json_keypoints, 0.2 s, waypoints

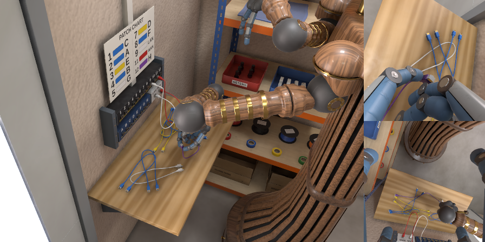R 356 -165 592, -19 15 -97, 43 90 5, 195, tips 0 -110 179, 109 0 179, 0 109 179, -109 0 179. L 566 195 156, 29 55 -79, 38 69 62, 0, tips 0 -21 147, 15 -2 179, 0 25 104, -16 -2 179. Base. Camera 266 1226 1254, 22 -72 -66, -94 -34 5
{"right": {"points": [378.8, -183.3, 708.5, 308.8, -262.3, 586.7, 402.3, -68.6, 597.6], "thumb": [0.0, -109.7, 178.9], "index": [109.4, 0.0, 179.0], "middle": [0.0, 109.5, 179.0], "ring": [-109.4, 0.0, 179.0]}, "left": {"points": [531.6, 129.8, 250.6, 569.6, 202.3, 162.3, 562.1, 188.5, 150.0], "thumb": [0.0, -21.0, 146.9], "index": [14.7, -2.2, 179.1], "middle": [0.0, 24.7, 104.3], "ring": [-15.9, -2.3, 179.1]}, "base": [0.0, 0.0, 0.000]}

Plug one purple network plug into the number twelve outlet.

{"right": {"points": [378.8, -183.2, 708.5, 308.6, -262.2, 586.8, 402.1, -68.5, 597.6], "thumb": [0.0, -109.6, 178.9], "middle": [0.0, 109.4, 179.0]}, "left": {"points": [548.4, 148.7, 234.9, 576.5, 225.5, 146.4, 570.9, 210.7, 134.1], "thumb": [0.0, -25.7, 140.1], "index": [11.7, -1.7, 177.5], "middle": [0.0, 24.9, 110.4], "ring": [-13.9, -2.3, 178.1]}, "base": [-0.1, 0.0, 0.000]}
